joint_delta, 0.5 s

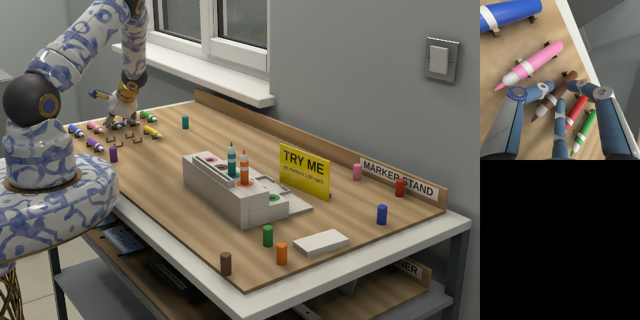R joints -19 54 28 98 69 15 -63, 432 490 33, 0 71 -71, 87 35 35, 26, tips 0 -20 147, 19 11 146, -19 11 146. Torso joints 584. Base. Camera -270 -1221 612, 53 77 -37, 82 -57 -2

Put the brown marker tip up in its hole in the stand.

R504506505499503495491494t500500499i500499500m507496500 B500500500
